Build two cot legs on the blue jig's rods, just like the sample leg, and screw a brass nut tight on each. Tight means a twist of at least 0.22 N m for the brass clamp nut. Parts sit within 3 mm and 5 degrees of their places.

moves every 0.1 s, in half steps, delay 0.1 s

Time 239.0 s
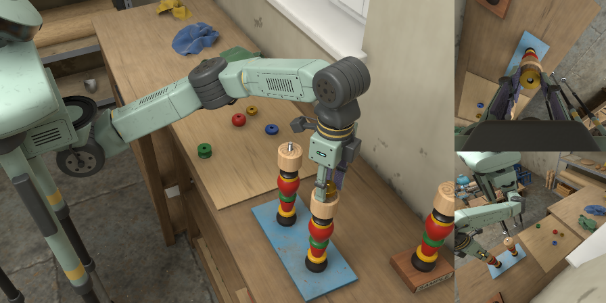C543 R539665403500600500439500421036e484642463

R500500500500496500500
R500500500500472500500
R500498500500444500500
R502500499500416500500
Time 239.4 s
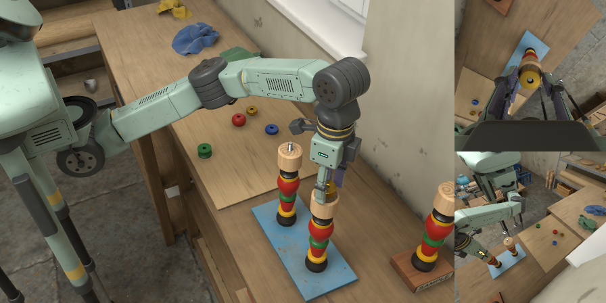C543 R539665403500600500450500413046e484642464

R502500499500398500500
R500498500500390500500
R500498500500388500500
R500500500500390500500
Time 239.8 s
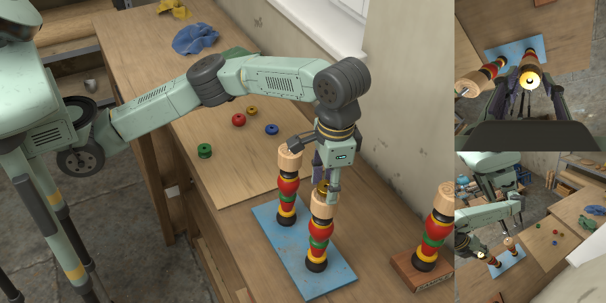C543 R539665403500600500524500403046e483640463

R500502500498390501500
R501500502500392500500
R499498503500388500500
R500500500499388498500
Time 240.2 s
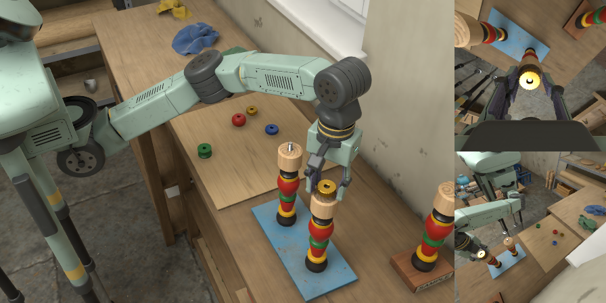C543 R540665403500600500587500451046e482638464

R500500500499388498500
R500500500500390500500
R500500500498390501500
R500500500498390501500
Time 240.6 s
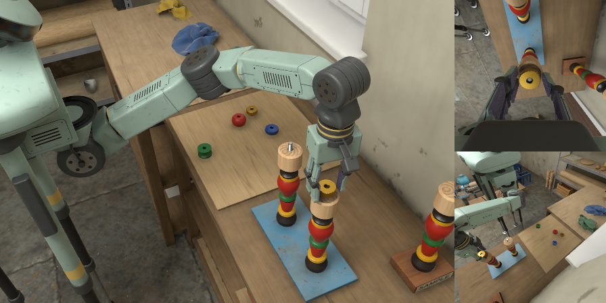C543 R539665403500600500595500531046e480635464

R498498501500388500500
R500500500500388500500
R500500500500386500500
R500500500500388500500
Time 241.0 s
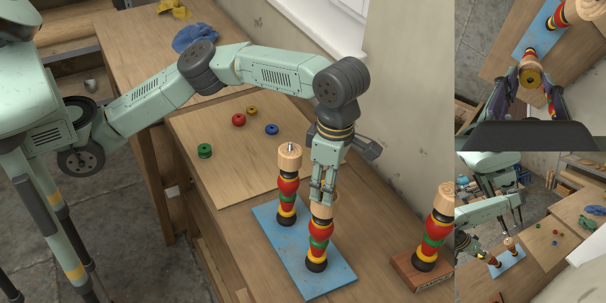C543 R539665403500600500540500591046e479632464

R499500498500390500500
R500500500500388500500e494494502
R500500500500390500500e501504502
R500500500500390500500
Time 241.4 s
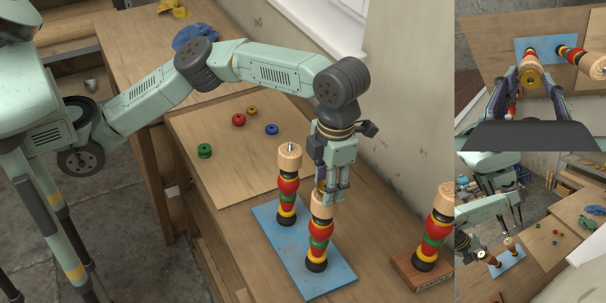C543 R539665403500600500450500587046e478630464

R500500500500390500500e501502502
R500498500499388498500e501504504
R500502500500390500500
R500500500498386501500
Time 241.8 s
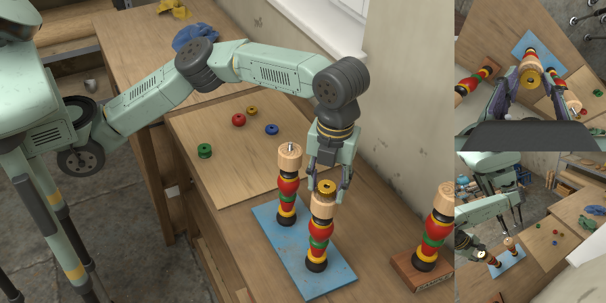C543 R539665403500600500403500523046e478630464

R500498500498390501500
R500500500500408500500
R500500500500430500481
R500502500500460500500
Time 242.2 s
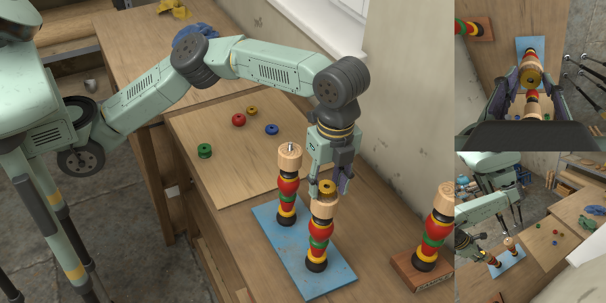C543 R539665403500600500408500461046e476627463

R500502500500486500500
hold
R502500499500504500500
R500500500500528500500
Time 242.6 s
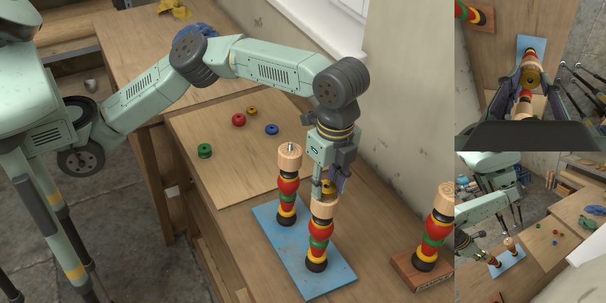C543 R539665403500600500413500450037e476626463

R500500500500556500500
R500502500500584500500
R500502500500602500500
R500502500500610500500
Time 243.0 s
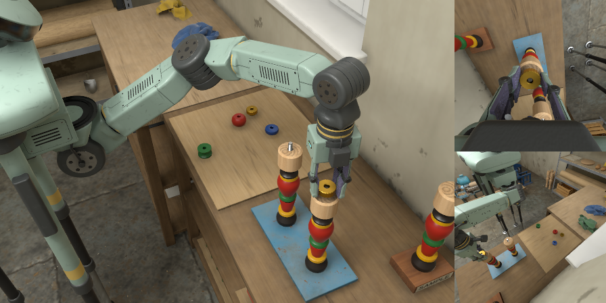C543 R539665403500600500400500505036e477629464

R500502500500612500500
R500502500500610500500
R500502500500610500500
R500502500500612500500
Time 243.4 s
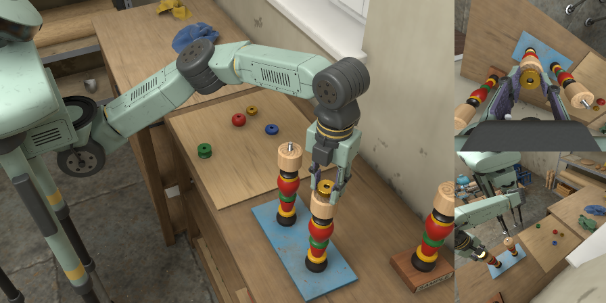C543 R539665403500600500437500578036e479632464

R501502502500612500500
R501502502500612500500
R503502501500612500500
R502502499500612500500
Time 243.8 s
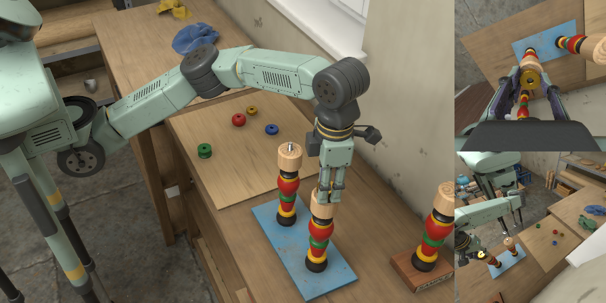C543 R539665403500600500505500600036e480635465

R502502499500612500500
R502502499500610500500
R503502501500610500500
R503502501500610500500
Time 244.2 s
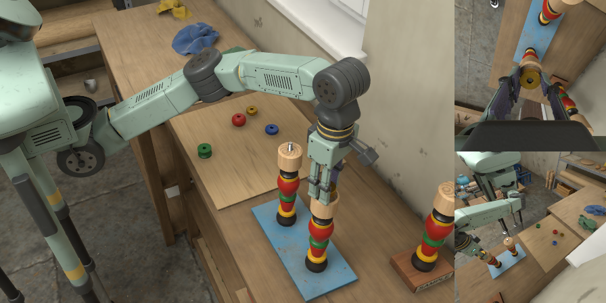C543 R539666403500600500577500564036e481638464

R502502499500612500500
R502502499500608500500
R502502499500612500500
R502502499500612500500
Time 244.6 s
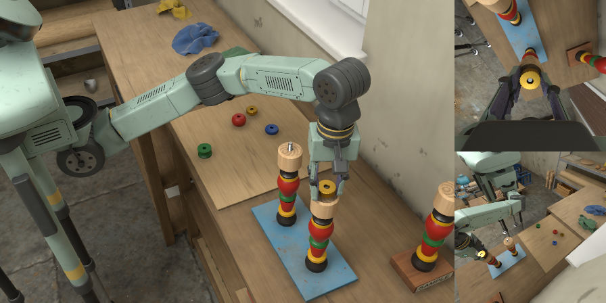C543 R539666403500600500599500487036e483640464

R502502499500612500500
R502502499500612500500
R502502499499614498500e501498502
R502502499499610498500
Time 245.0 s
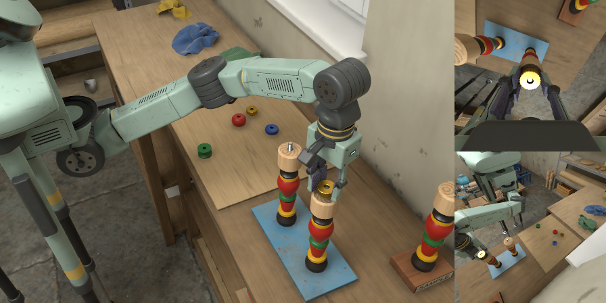C543 R539666403500600500547500412036e483641464

R502502499500610500500
R502502499500610500500
R502502499500606500500
R502502499499594498500
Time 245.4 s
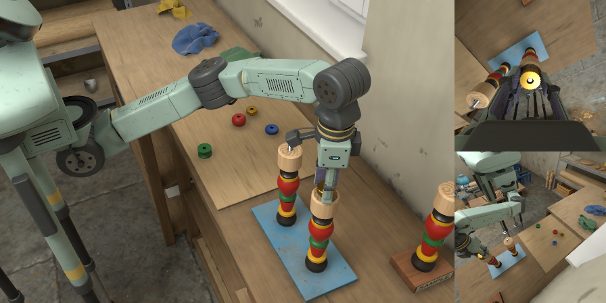C543 R539666403500600500469500405036e484642463

R502502499500574500500
R502502499500542500500
hold
hold
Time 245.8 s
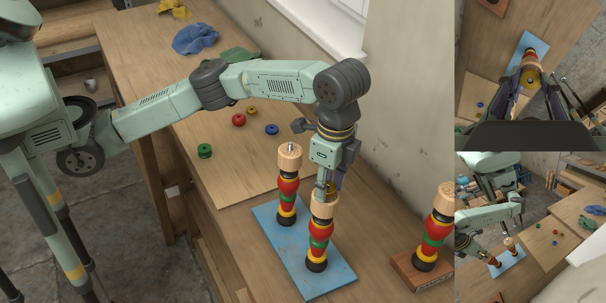C543 R539666403500600500438500421036e484643463

R502500499499500498510
R502498499499494498500
R500498500500472500500
R500498500500444500500
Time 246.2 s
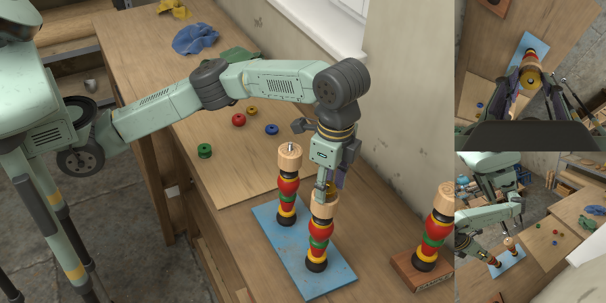C543 R540666403501600500441500419047e484643463

R500500500500416500500
R500502500500398500500
R500500500498390501500
R500498500498390501500
